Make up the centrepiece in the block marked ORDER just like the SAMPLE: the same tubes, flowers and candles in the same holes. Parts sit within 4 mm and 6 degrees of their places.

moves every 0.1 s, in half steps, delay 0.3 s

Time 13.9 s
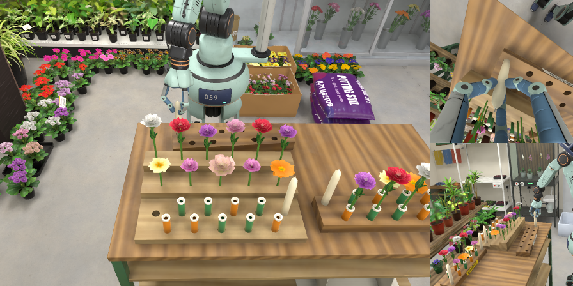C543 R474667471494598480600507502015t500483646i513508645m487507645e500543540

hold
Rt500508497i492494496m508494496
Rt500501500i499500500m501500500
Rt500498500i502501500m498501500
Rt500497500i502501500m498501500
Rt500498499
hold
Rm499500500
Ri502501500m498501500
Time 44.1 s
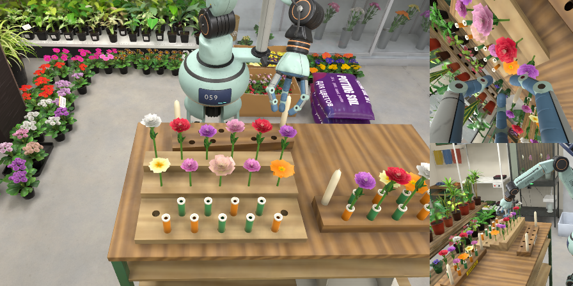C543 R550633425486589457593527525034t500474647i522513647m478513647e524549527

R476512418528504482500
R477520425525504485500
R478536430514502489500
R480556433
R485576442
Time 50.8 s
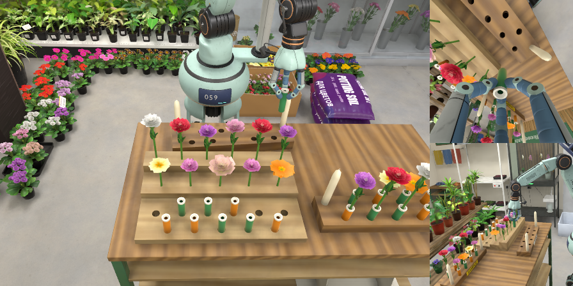C543 R560643459503599488593501536014t500484646i513507646m487507646e521544537

R504588515502498501500
R500574504
R500552500
R500532500
R500516500
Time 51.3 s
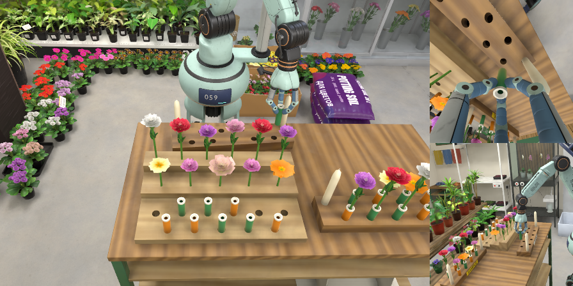C543 R561666467503599490593501538014t500484646i513507646m487507646e525547531

R500506500
hold
Ri485490490m514491492
hold
hold
R500514500501500503500
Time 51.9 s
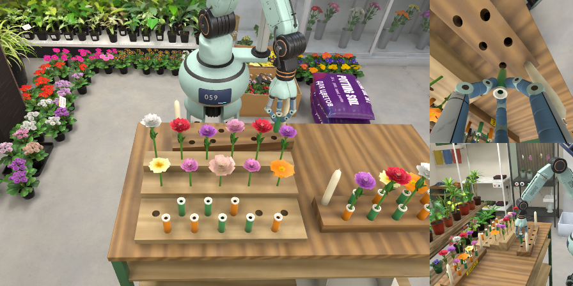C543 R561671467503599490593501538014t500484646i513507646m487507646e526549529

R501526498503500504500
R501528498503500504500
R501520498t500513493i486490491m514492492
R500518500
R500516500502500501500
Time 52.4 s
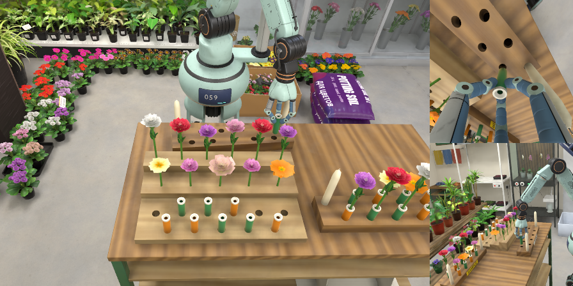C543 R561675467501600491593502538014t500484646i513507646m487507646e528551526

R500512500
R500512500
R500516500
R500520500
R500522500
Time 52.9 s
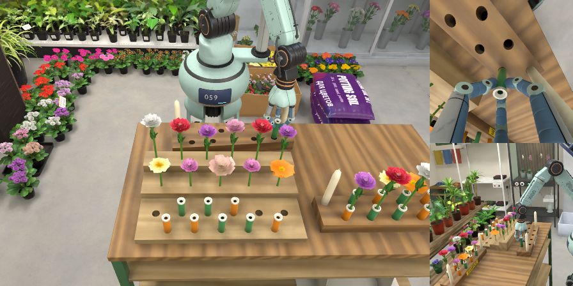C543 R561679467500600492593503538014t500484646i513507646m487507646e530553523

R500522500
R500520500
R500514500
R500508500
hold
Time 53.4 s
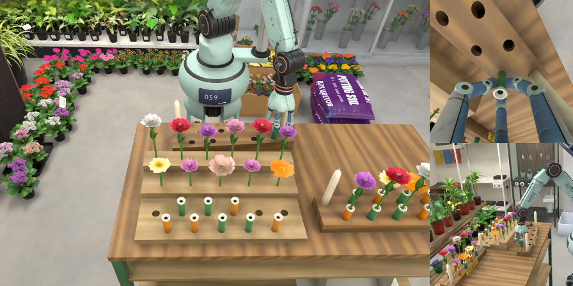C543 R561685467500600492593503538014t500484646i513507646m487507646e532556520

hold
hold
Rt500507497i493494496m507496496
Rt500501500i499500500m501500500
Rt500498500i502501500m498501500
Rt500496500i503502500m496502500
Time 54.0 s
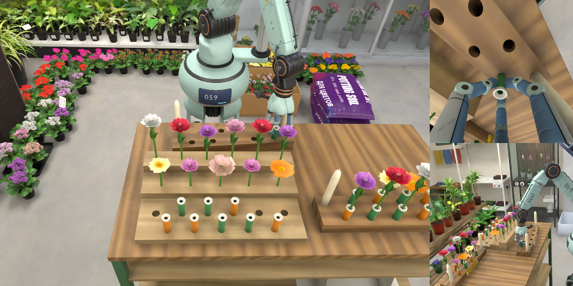C543 R561686467500600492593503538015t500484646i513507646m487507646e532556520

hold
hold
Ri503501500m497501500
Rt500499500i503501500m498501500
hold
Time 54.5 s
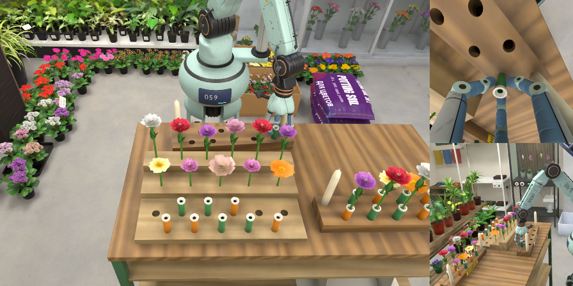C543 R561686467500600492593503538023t500479646i516510646m483510646e532556520

Ri501501500
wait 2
R500478500t500496500i503502500m497502500
R500452500
R499424502i503502500
R499404502
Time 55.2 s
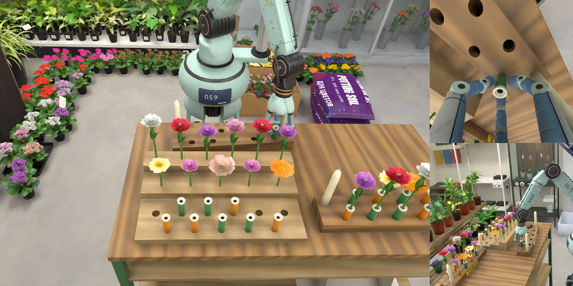C543 R561686467500600492593503538027t500478646i519511646m481510646e531555521

R500394500
R498398499
R498410490498500499500
R498424477496500500500
R493436448496500500500
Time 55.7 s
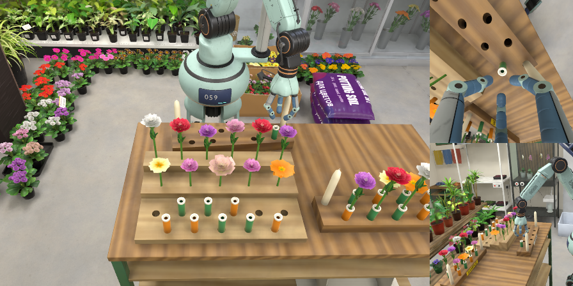C543 R561662467500600492593503538034t500475646i522513646m479512646e524546534

R490446422494500499500
R487462406492500498500
R486472397492500498500
R486486394492500498500
R486498394492500498500
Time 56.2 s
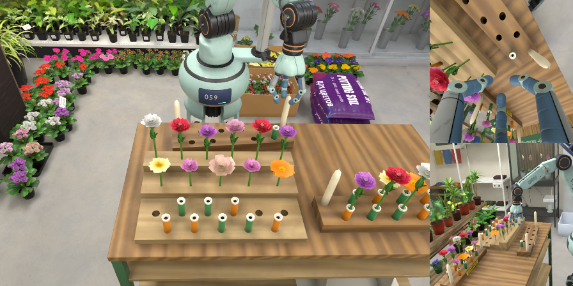C543 R560643454501599487593504538034t500475646i522513646m479512646e522547532

R486508394492500498500
R486516394490502498500
R486526394490502498500
R486534398490500498500
R487542399490500498500
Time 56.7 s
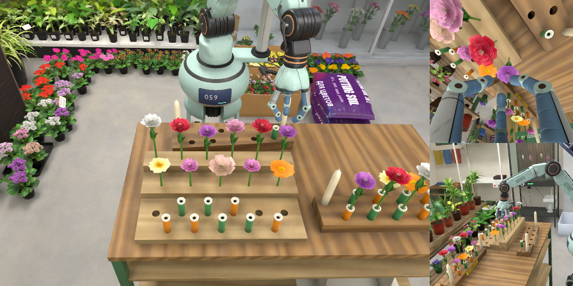C543 R555642425503598481593504538034t500475646i522513646m479512646e525558514

R488546402490500498500
R489554406490500498500
R490560409490500498500
R490568413490500498500
R489574420490500498500
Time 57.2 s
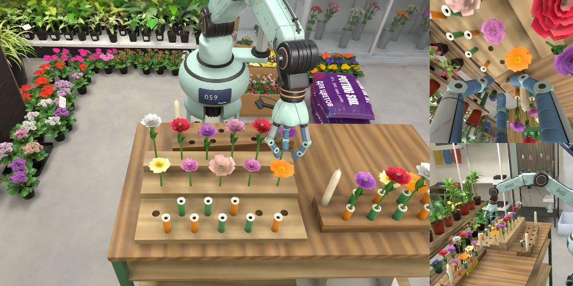C543 R551652397505597474593505537034t500475646i522513646m478512646e526579495

R494574438490500498500
R496566456492502498500
R498550475495502497500
R501534489496500498500
R500516496
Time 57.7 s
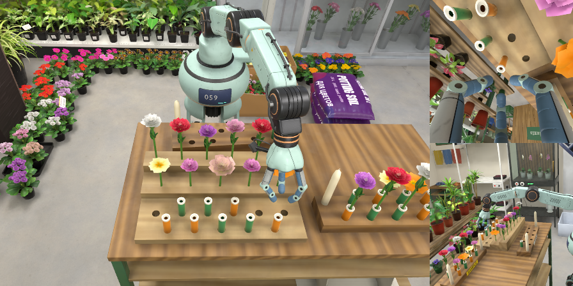C543 R549670377507594468593506536034t500475646i522513646m478512646e526606482

R501508498
hold
hold
hold
R500508500
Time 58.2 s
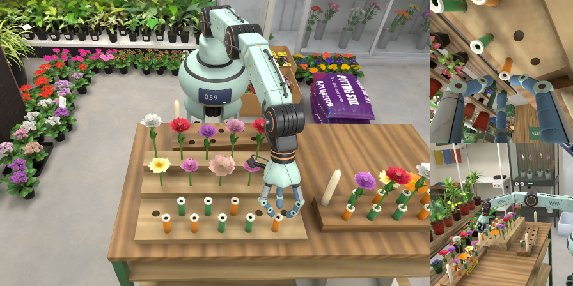C543 R548677375507594466593506536034t500475646i522513646m478512646e526609481

R500520500
R501534498
R501542498
R500538500
R500528500t500504500i496498500m504498500
R500520500
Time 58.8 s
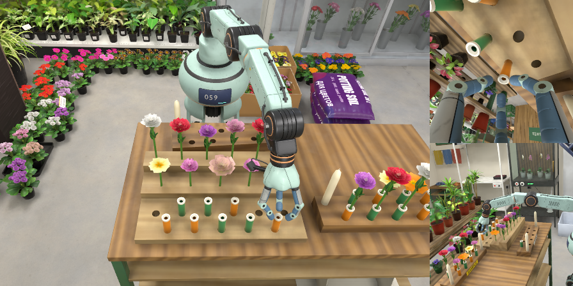C543 R548682375507594466593506536034t500475646i522513646m478512646e527612481

R500512500t500504500i496498500
Ri497498499m503498499
Rt500499500i500499500m500501500
Rt500503499i496497498m504498498
Rt500504501i497498501m503498501
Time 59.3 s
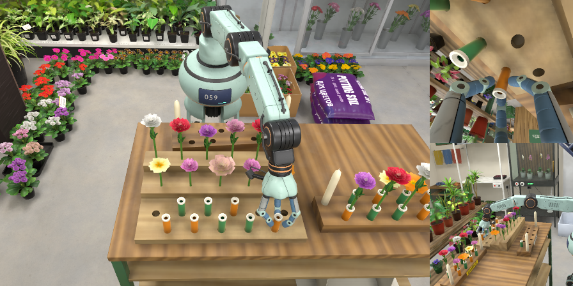C543 R548688375507594466593506536026t500479646i518511646m482510646e527614480

hold
Rt500503501i498499501m502499501
Rt500501500i500501500m504498500
Rt500503499i498499499m502499499
Rt500506497i493496497m506496497
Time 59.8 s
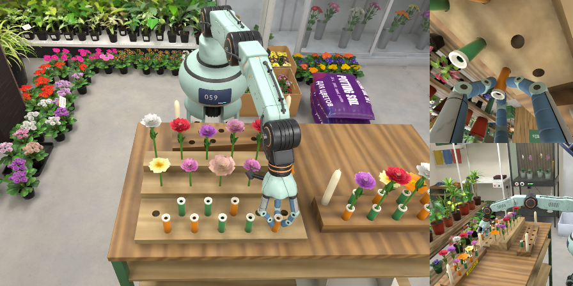C543 R548688375507594466593506536019t500482647i515509647m485509647e527614480

Rt500509496i489493495m509494495
Rt500507497i491495496m507495496
Ri493495496
hold
Rm507495496
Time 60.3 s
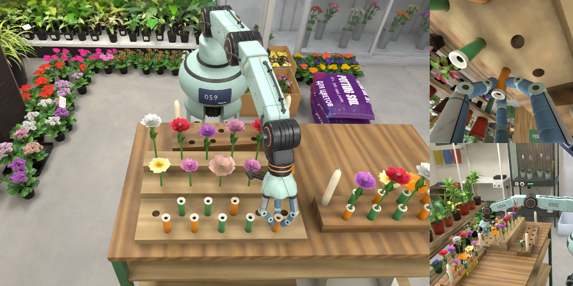C543 R548688375507594466593506536016t500483647i514508646m487508646e527614480

hold
Rt500507497i493494496m508495496
R500492500t500510495i489492494m511493494
R500480500t500511495i488492493m512493493
R500466500
R500456500t500511495i487491493m512492493
R500438504500502500500
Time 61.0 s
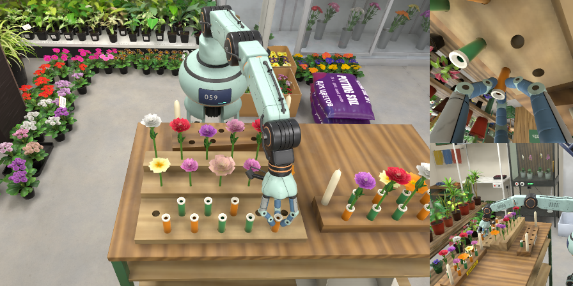C543 R548687375507594466593506536016t500484646i514508646m487508646e527613481

R500414509500504500500
R502402525503508499500
R502400543503510499500
R502406558504510500500
R504414568504510502500t500513494i486490491m513491492
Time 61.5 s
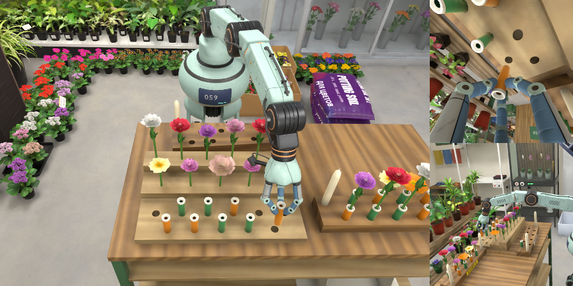C543 R549670376507594465594506534015t500484646i513508646m487508646e526601484

R507420576504510502500m514491492
R508428583503510499500
R509436590503510499500
R511442595504512500500
R512450596504512500500
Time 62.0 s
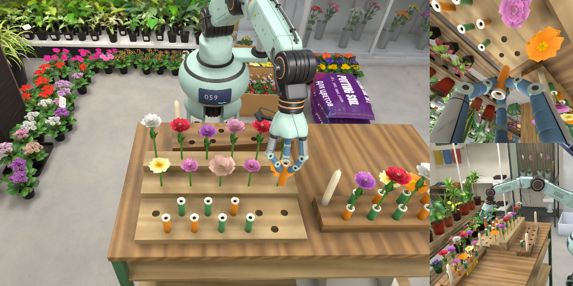C543 R550646393503594467597505525015t500484646i513508646m488508646e525572500

R513458601504510502500
R511468604504510502500
R512480607504510500500
R511492609504510500500
R508504610504512500500t500514493i486490491m513490492
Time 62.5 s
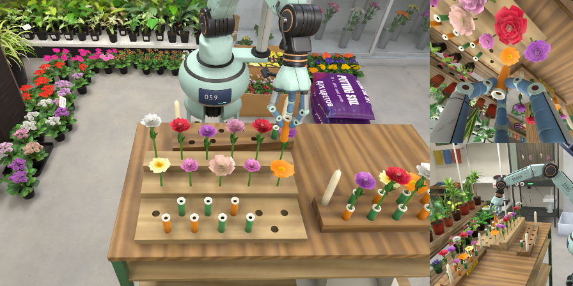C543 R553632420500595468599505515015t500484647i513508646m488508646e523552523

R505516608502512501500
R499526606502510501500
R496538604504510500500
R492548598504510500500
R489560590502510501500
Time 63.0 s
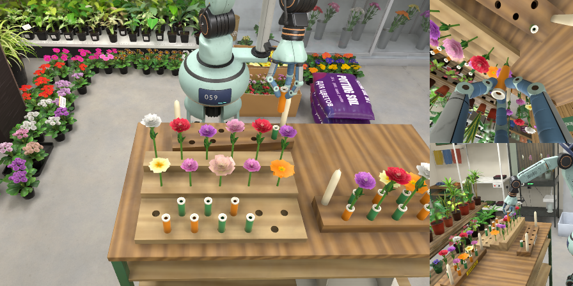C543 R555632450497595469600505504015t500484646i513508646m488507646e518542544

R487570580502510501500
R487580567503510499500
R487586547503510499500
R492588527502508501500
R498584510502504501500
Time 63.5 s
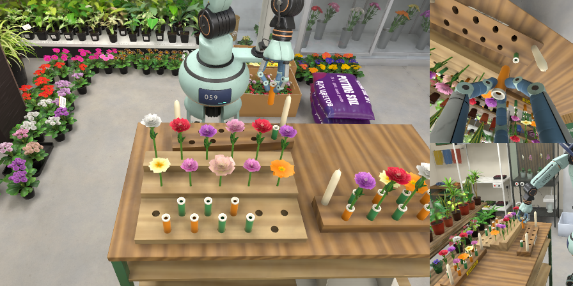C543 R552648474494596471600505495015t500484646i513508646m488507646e514539552

R501568503
R500544500
R500524500
R500510500i486489491m512490492
R500504500
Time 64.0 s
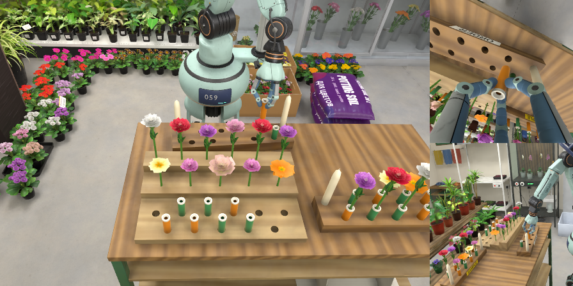C543 R551669480492596473599505490015t500484646i513508646m488507646e521542542

hold
hold
hold
R503514499501500503500
R504526497501500507500
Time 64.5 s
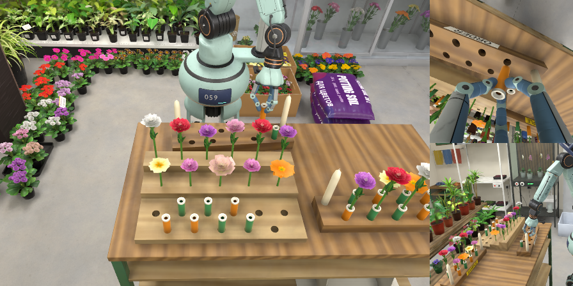C543 R550671480493596473599505490015t500484646i513507646m487507646e522543541

R504528497
R502524501
R499518502
R500516500
R500514500i487488491
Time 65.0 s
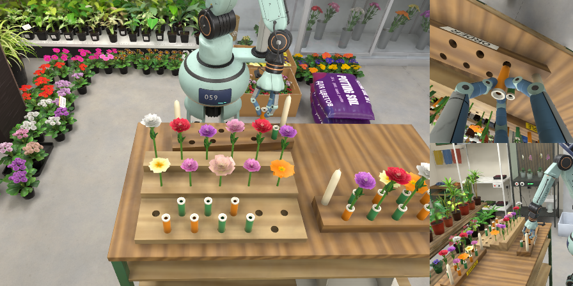C543 R551677480490596473599508490015t500484646i513507646m487507646e526545537

R500514500
R500516500
R500520500
R500522500
R500522500
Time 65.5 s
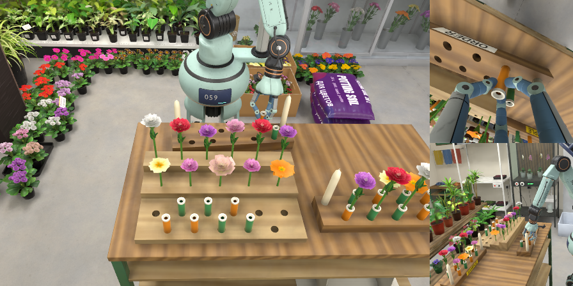C543 R551681480490596473599508490015t500483647i514507646m488507646e528547534

R500518500
R501512498
R500508500499500502500
hold
hold
